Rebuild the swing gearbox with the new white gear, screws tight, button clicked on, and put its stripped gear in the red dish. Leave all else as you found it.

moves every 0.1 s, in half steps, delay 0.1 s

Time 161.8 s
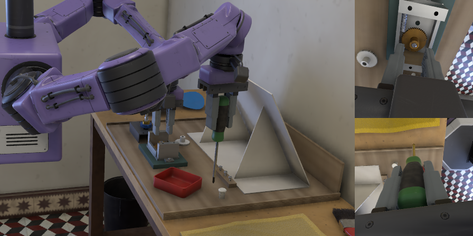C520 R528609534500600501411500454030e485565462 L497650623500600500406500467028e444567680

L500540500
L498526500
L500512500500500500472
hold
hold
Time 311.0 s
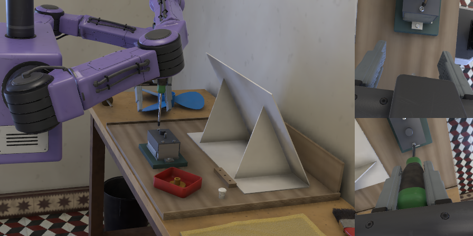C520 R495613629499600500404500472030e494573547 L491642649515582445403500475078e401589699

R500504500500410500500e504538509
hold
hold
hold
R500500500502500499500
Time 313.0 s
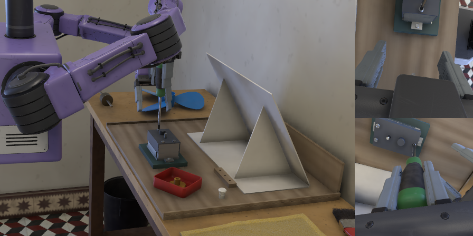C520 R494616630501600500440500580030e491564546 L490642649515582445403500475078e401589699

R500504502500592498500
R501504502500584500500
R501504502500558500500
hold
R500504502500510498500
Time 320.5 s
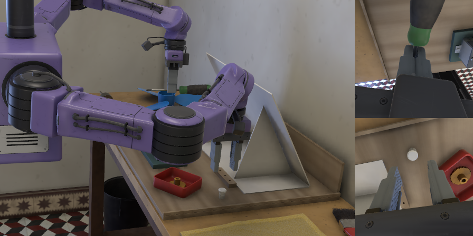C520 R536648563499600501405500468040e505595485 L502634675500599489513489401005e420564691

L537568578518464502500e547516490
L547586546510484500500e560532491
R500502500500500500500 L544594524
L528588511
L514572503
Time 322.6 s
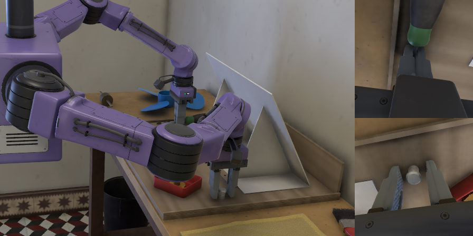C520 R537665563499600500406500467036e504604486 L510665689500600500534500406005e435573688

hold
R500498500500500500464 L500498500500500500519
hold
hold
hold
L500496500
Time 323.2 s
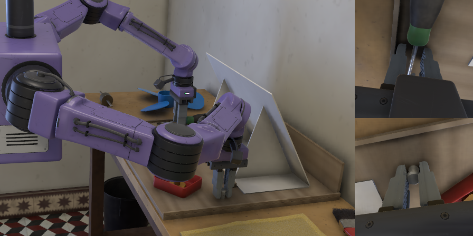C520 R537664563499600500406500467018e504604486 L510665689500600500534500406024e435573688

L500474500
R500496500 L500446500
R500472500 L498422500500506500500e474476504
R500442498 L493416496500518500500
R500410500 L481422494500548500500
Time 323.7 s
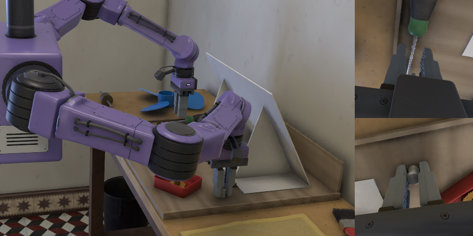C520 R537662563499600500406500467018e504604486 L510656689500600500532500405024e433570688

R498392500e504450499 L471432491500578500500
R494392507 L463440489500598500500
R488406516 L462444487500602500500e450508521
R469436546 L468452488500588502500e459512517
R449466577 L475464492500568502500e471510512
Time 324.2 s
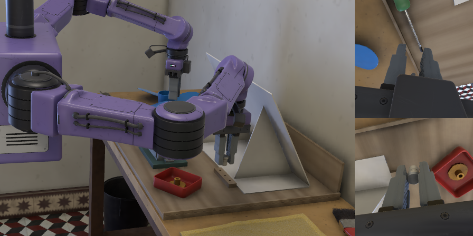C520 R535640565500600501406500467018e505592487 L503640686501600500466500406024e421569693

R430486605 L486480497500540502500
R421496619e517486588
R416498624e512486597
R414498624e507488604 L498500500500500500500
R416498624e499490609
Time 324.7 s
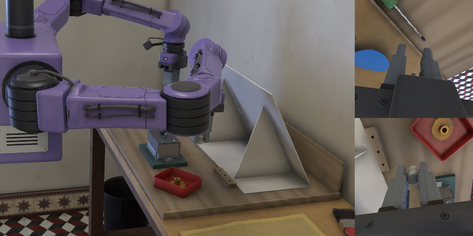C520 R520638587499600500406499467018e508589502 L502638686500600500450500414024e419569693

R416498622e492490615
R420500617e484492611 L500500500
R429502603e479490598
R450514573e483506572
R472524541
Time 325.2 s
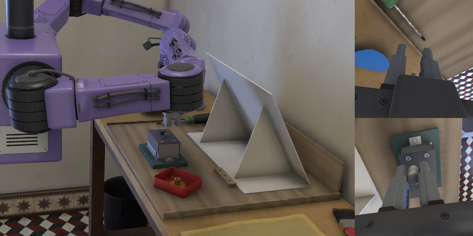C520 R502638612499600499406499467018e506586526 L501638686500600500450500414024e419570693

R490522516
hold
hold
hold
hold
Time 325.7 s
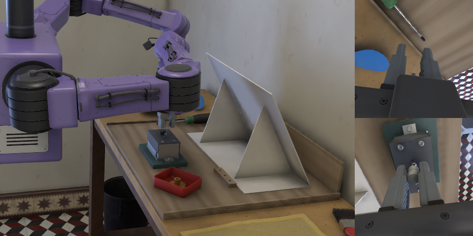C520 R500641616499600500406500467018e504588532 L501638686500600500450500414024e419569693

R500508498
R500518498
R500524500
R500524500
R500522500
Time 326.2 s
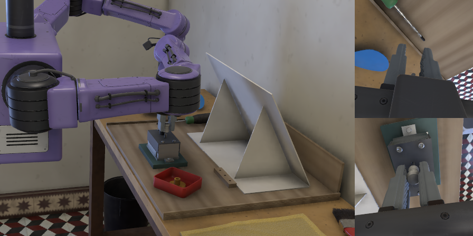C520 R500644616499600500406499467018e504589531 L501638686500600500450500414024e419569693

R498520500
R498514500
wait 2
R500510498
R500516498
R500522498e501518502
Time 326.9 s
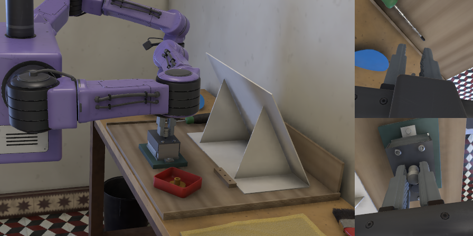C520 R500647616500600501406500467018e504590532 L501638686500600500450500414024e419569693

R500528500498500500500e500520502
R500530500e500518502
Re500514502
hold
hold
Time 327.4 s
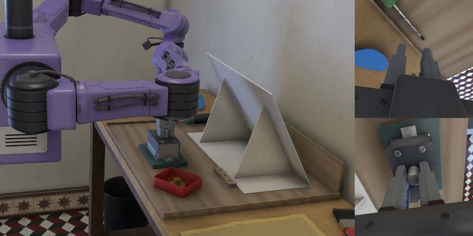C520 R500648616500600501406501467019e504592532 L501638686500600500450500414024e419570693

hold
R500516498
R500508498
R500502498
R500496500
hold
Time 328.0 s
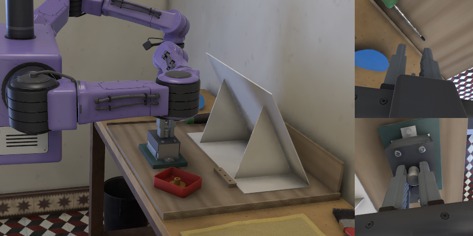C520 R500648616500600500406500467018e504591532 L501638686500600500450500414024e419570693

hold
R500496498
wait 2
R500500500
R500502500500500500522
hold
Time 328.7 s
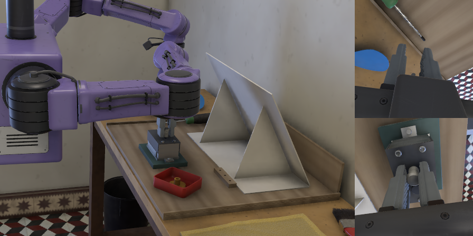C520 R500648616500600500406500467018e504591532 L501638686500600500450500414024e419570693

hold
hold
R499498498
R499478498
R499456498e500482500
R497438493
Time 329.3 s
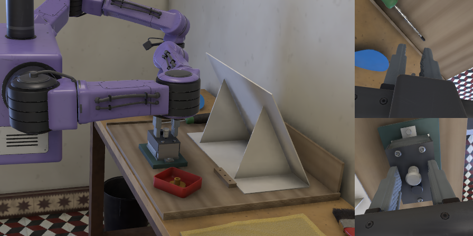C520 R500646615500600500406500467040e504589532 L501638686500600500450500414024e419570693

R493432484
R485434460
R474438434e510458441
R467446414e510460422
R464454409e507466415
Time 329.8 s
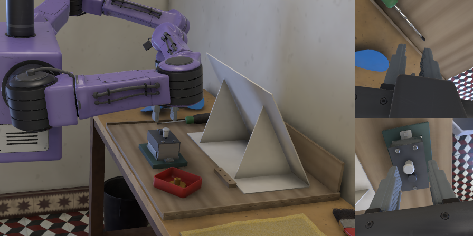C520 R497633610500600500406500467040e505582526 L501638686500600500450500414024e419569693

R469464421e503474433
R475474441
R485486466
hold
hold
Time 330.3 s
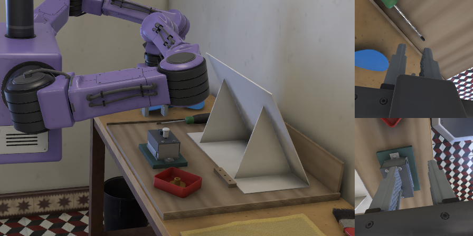C520 R492626594500600501406500467040e507577512 L501638686500600500450500414024e419569693

hold
hold
hold
hold
hold
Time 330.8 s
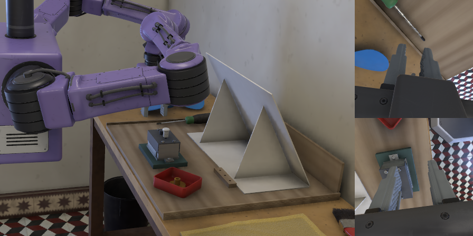C520 R491626594500600500406500467040e507577512 L501638686500600500450500414024e419569693

hold
hold
hold
hold
hold
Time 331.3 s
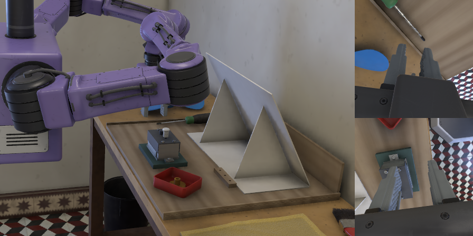C520 R491626594500600500406500467040e507577512 L501638686500600500450500414024e419569693

done
